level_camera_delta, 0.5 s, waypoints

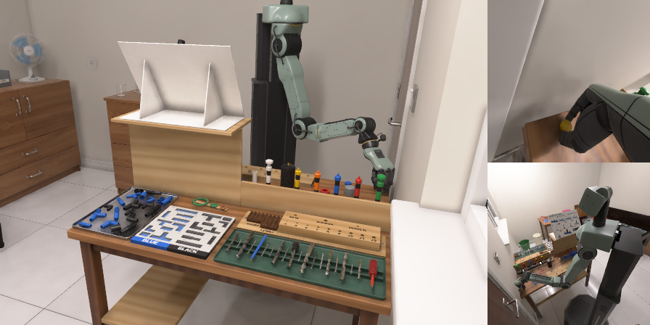R 565 623 1392, 0 100 0, 35 0 -94, 11, tips 19 36 149, 20 79 150, 8 53 89, -14 49 79. Base. Camera 642, 1 35 94, 100 -2 0

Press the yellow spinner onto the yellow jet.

R475475490500500500489t501513497i502488497m500500492r500500493 B500500500
